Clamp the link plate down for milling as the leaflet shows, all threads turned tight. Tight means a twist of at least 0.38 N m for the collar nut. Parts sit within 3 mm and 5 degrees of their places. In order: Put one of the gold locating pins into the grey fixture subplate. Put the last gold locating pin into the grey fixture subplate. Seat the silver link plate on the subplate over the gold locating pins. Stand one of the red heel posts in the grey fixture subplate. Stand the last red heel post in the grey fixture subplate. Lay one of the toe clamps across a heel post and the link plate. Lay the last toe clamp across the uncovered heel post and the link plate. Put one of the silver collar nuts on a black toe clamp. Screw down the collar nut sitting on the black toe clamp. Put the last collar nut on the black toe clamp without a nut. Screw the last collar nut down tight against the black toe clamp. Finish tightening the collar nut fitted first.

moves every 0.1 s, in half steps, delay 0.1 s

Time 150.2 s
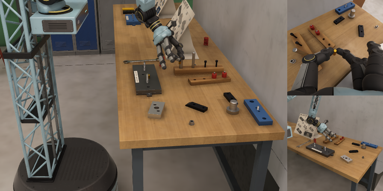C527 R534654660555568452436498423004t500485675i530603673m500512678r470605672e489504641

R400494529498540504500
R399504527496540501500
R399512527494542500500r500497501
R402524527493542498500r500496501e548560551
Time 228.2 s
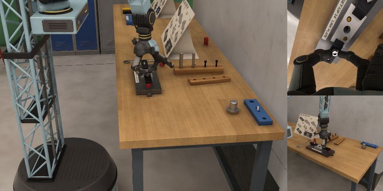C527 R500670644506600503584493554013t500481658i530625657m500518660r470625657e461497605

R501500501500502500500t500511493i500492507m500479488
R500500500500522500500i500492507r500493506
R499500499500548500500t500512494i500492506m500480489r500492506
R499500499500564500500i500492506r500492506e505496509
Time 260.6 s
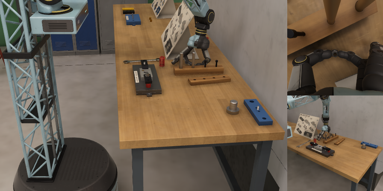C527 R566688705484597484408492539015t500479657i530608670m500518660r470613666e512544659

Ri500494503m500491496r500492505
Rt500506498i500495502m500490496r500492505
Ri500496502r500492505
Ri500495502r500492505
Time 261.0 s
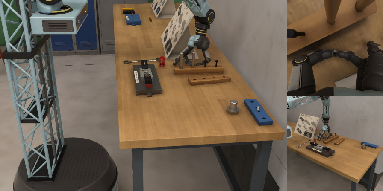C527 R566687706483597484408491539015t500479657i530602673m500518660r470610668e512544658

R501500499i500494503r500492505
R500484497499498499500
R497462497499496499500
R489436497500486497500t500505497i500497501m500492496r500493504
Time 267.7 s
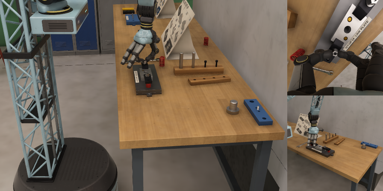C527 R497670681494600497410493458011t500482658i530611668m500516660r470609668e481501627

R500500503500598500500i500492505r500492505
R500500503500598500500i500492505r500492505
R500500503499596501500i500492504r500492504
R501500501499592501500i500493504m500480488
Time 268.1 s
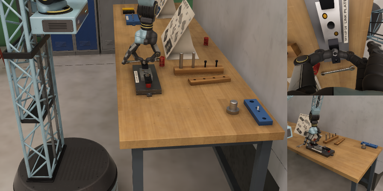C527 R497670681493600502404493526011t500482658i530601673m500516660r470600674e480498631

R501500501500590500500
R501500501500590500500t500510494i500496502m500481489r500496501e499480540
R503500503500590500500
R503500503500582500500t500508495i500499500m500486492r500499501
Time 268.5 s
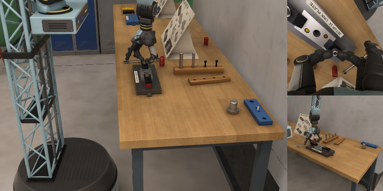C527 R497670681496600506440493580011t500482658i530595676m500516660r470595676e480493640

R503500503500550500500t500503499i500501499m500495498r500502500
R501500501499510501500t500499500i500502499m500501500r500502499
R501502501500462500500
R500502500500426500500t500499500m500502500
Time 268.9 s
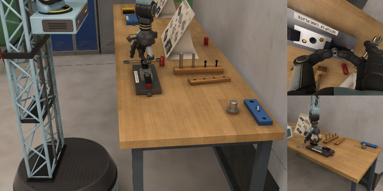C527 R497670681497600506450493586012t500481658i530597675m500517660r470596675e480492643

R500502500500410500500t500498500r500501500
R500500500500406500500t500497500m500503500
R499502501500406500500t500494500i500509495m500505500r500510495
R499500499500408500500t500494500i500516491m500505500r500517490
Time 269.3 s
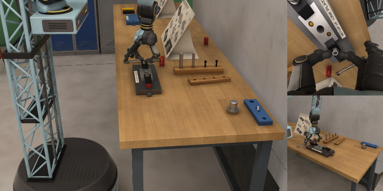C527 R497670681494600502407493537018t500478658i530598675m500520660r470599675e481497632

R499500499500408500500t500497500i500516490m500503500r500518489e504524466
R500500500500406500500i500516489r500516489
R500500500500404500500t500501500i500513490m500499500r500512491
R500500500500402500500r500509493
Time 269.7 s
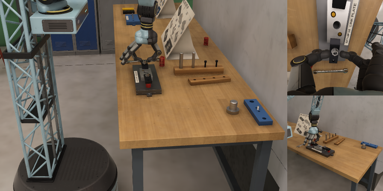C527 R497670681494600498405493470024t500475658i530618662m500523660r470619662e481501627

R500500500500402500500i500506495
R501500499500400500500
R501500499500400500500i500502498e502508493
R500500500500400500500
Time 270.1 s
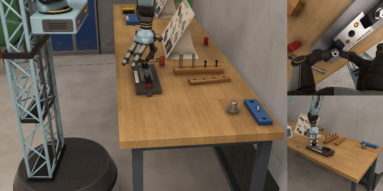C527 R497670681496600494449493414023t500476658i530624658m500522660r470624657e482503625

R499500501500400500500
R499500501500398500500
R500500500500400500500e497498500
R501500499500402500500
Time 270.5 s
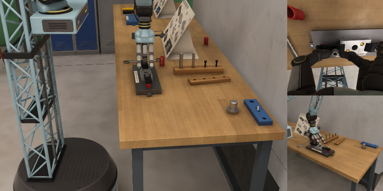C527 R498670681501600493520493402023t500476658i530624657m500522660r470624657e482503626

R500500500500406500500
R499498501500408500500e496492501
R499498501500408500500
R501500499500410500500
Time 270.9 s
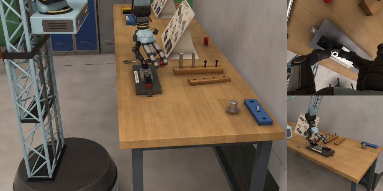C527 R498670681505600495577493437023t500476658i530624657m500522660r470624657e481501626

R501500499500410500500e493488507
R501500501501414501500
R499500499501416501500
R500500500500418500500
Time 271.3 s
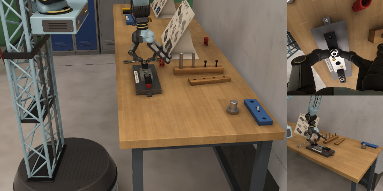C527 R498670681507600500600493495023t500476658i530624657m500522660r470624657e480499629

R499498501500420500500e497486514
R499498501500424500500
R500500497500426500500
R500500500500428500500e498490518
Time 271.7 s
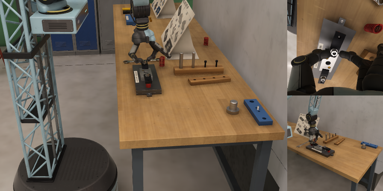C527 R498670681506600503587493549023t500476658i530624657m500522660r470624657e479496633

R501500501500432500500
R500500500500436500500e501486533
R500500500500454500500
hold
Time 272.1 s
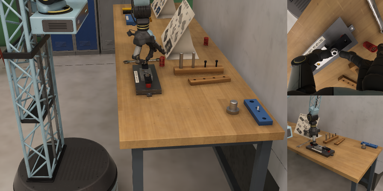C527 R498670681504600506557493582023t500476658i530624657m500522660r470624657e479493638

hold
hold
hold
R500500500501486501500m500499500
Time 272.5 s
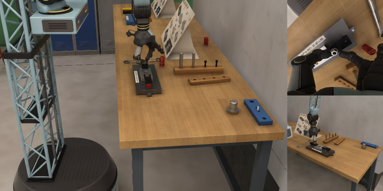C527 R498670681504600505556493582023t500476658i530624657m500522660r470624657e479493638

R500498497501474501500t500504500m500496500
Rt500505500m500495500
R500500500500500500500m500495500
R499500501500528500500t500504500m500495500e500506489
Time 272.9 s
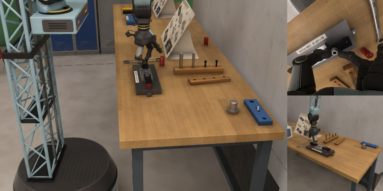C527 R498670681503600506548493588015t500479658i530624657m500518660r470624657e479493638

R500500500500550500500t500499500m500498499
R500500500500562500500t500503498i500498503m500493496r500498502e499510482
R500502500500566500500t500508495i500495504m500486491r500494505
R500502500500570500500t500512493i500493506m500482489r500491508
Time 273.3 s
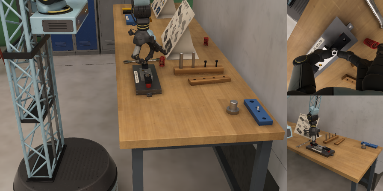C527 R498670681505600505579493561012t500479658i530623658m500515659r470623659e479494635

R500500500500572500500i500492506r500491507e503512480
R500500500499576501500t500513493i500492506m500482490r500492506
R500500500500580500500i500492506r500492506e503518480
R500500500499582499500i500492505m500482491r500492505
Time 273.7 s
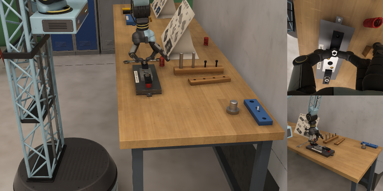C527 R498670681506600501599494511011t500480658i530613666m500514659r470612667e480497631

R500502500499584499500i500492505r500492505e505518482
R500502500500586500500i500492505r500496502
R500502500500590500500i500492505r500495503
R500502503500592500500i500492505m500483491r500495503e509516489
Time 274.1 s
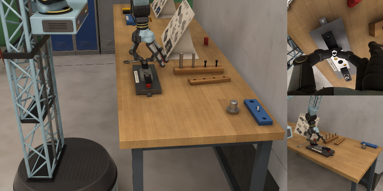C527 R498670680506600497587493451011t500480658i530604672m500514659r470605672e480499628

R500502503500592500500i500491504m500484491r500494503
R501502501500594500500
R501502501500596500500t500512493i500495502m500484492
R501502501500598500500m500485492r500497501e506510494
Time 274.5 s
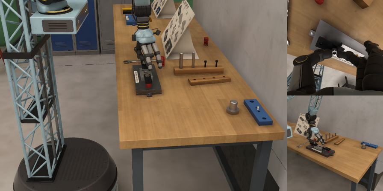C527 R497670680502600493537493407010t500480658i530595676m500514659r470599675e481501627

R501502501500600500500t500511493r500497501
R501502501500602500500r500497501
R503502503500602500500
R504502502500600500500
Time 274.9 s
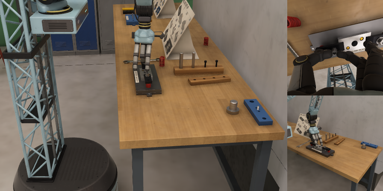C527 R497670680497600493465493406010t500481658i530594676m500514659r470596676e482502627

R503502500500600500500e499502499
R503502500500602500500
R503502500500602500500
R503502500500600500500
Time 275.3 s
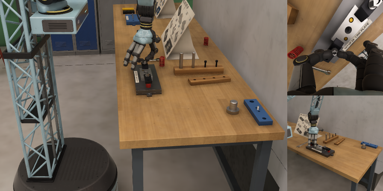C527 R497670681494600497412493453010t500481658i530594676m500514659r470595676e481501627

R503502500500598500500
R503502500500596500500
R503502500500596500500
R504502499500596500500
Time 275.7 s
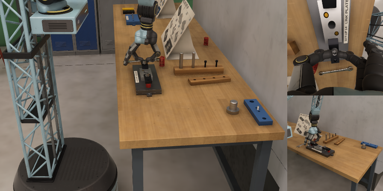C527 R497670681493600502403493521010t500481657i530594676m500514659r470595676e481498631

R504502499499594501500
R503502500499592501500e499480540
R501502499500592500500
R501502499499588499500t500508495m500488494r500499500
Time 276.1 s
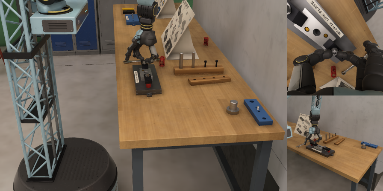C527 R497670681495600506437492577010t500481657i530594676m500514659r470595676e480493639

R501502499499558499500t500503498m500495498
R501502499500516500500t500499500m500499500r500501500
R501502499500466500500m500501500r500501500
R500502497500428500500t500499500
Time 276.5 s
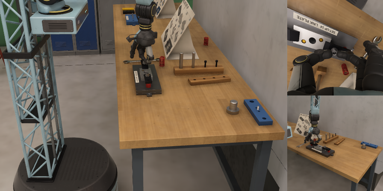C527 R497670681497600506451493587011t500480657i530594676m500515659r470596676e480492644

R501502499500410500500t500498500m500501500
R501502499501406501500t500497500m500503500
R500502497501404501500t500494500i500509496m500506500r500508496
R500502497500402500500t500496501i500519490m500507501r500517491
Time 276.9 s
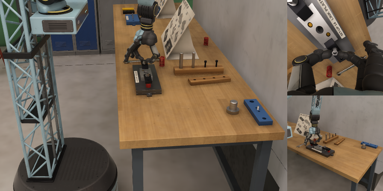C527 R497670681493600503408492539018t500477657i530596676m500519659r470597675e480498632

R500500500501402499500t500498501i500520489r500520488
R500500500501404499500i500516489m500502501r500516489
R500500500500404500500i500512490m500499500r500512491
R500500500500402500500i500510492r500509492
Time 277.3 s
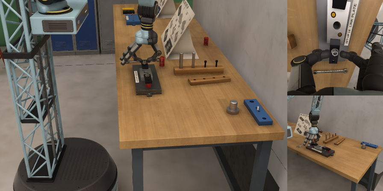C527 R497670681493600498405493469024t500475658i530617663m500523660r470618663e481501628

R501500501500400500500m500499500r500507495
R501500499500400500500i500504497e503510489
R500500500500400500500r500504497
R500500500500400500500r500502498
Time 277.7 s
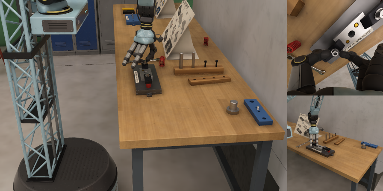C527 R497670680496600494450493414023t500475658i530625657m500522660r470624658e482503626

R499500501501400499500
R499500501500400500500
R499500499500402500500r500503497e499498496
R501500499500402500500
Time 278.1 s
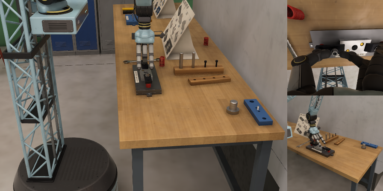C527 R497670681501600493520493402023t500475658i530624657m500522660r470621660e482503626

R500500500501404501500
R500498500501406501500
R500498500500408500500e493492501
R500500500501410499500
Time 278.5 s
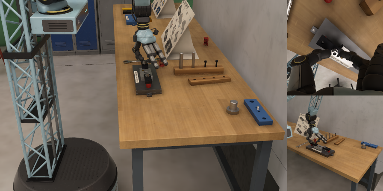C527 R498670681505600495578493437023t500475658i530624657m500522660r470623659e481501627

R500500500501412499500
R500500500500414500500e496486510
R500500500500416500500
R500500500500418500500
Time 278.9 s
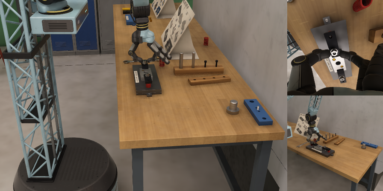C527 R498670681507600500600493495023t500475658i530624657m500522660r470623659e480499629

R500498500500420500500e497486517
R499498501500422500500
R500500500500426500500t500502500m500498500r500502498e497488517
R500500500501430501500t500505500m500495500
